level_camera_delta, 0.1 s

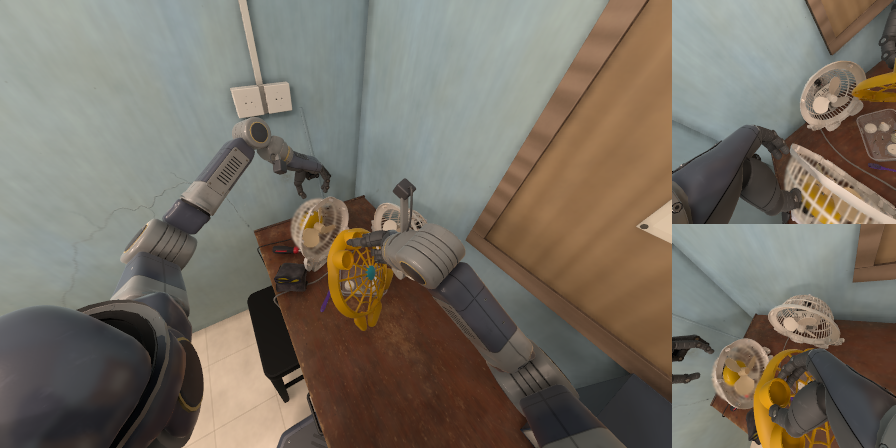R 53 399 351, -73 54 43, 68 48 56, 34, tips 16 24 124, 24 75 125, 6 72 125, -10 43 56, -22 41 51. L -68 405 561, 8 99 8, -90 11 -42, 51, tips 15 -15 124, 24 -81 125, 6 -81 125, -10 -40 66, -21 -39 60. Camera 689, 0 70 72, 100 0 0

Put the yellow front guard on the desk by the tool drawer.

R510513462495491485485t505542480i498477493m500477490r500500500l500500500 L501497498507516501485t500489499i500505500m500506499r500500500l500500499
